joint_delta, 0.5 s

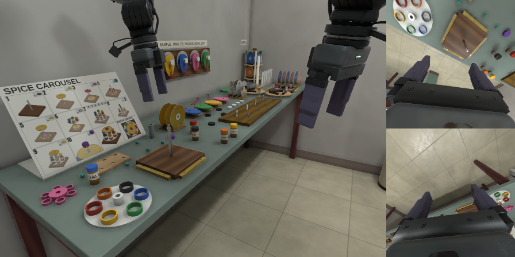R joints 47 62 -90 132 -62 -39 78, 241 -213 1034, 5 13 -99, -94 34 0, 94. L joints 49 62 -92 132 -61 -38 78, 242 212 1035, 5 -13 -99, 94 35 0, 94. Torso joints 671. Base. Camera -232 -250 1164, 77 54 -35, 57 -82 -3

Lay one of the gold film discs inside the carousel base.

L500500500500500500500500 B506494524
